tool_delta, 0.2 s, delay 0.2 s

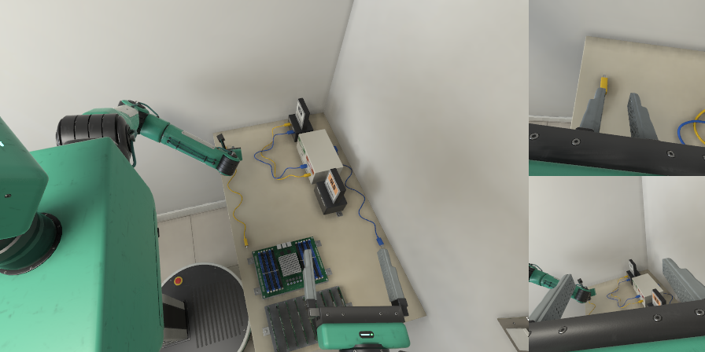R 131 424 105, -1 7 100, 100 -1 1, 110. L -159 950 719, -11 60 79, 99 -2 15, 29. Base. Camera 1019, 0 85 52, 100 0 0

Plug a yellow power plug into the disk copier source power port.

R500500500500500500500 L491482498509498494500 B500500500
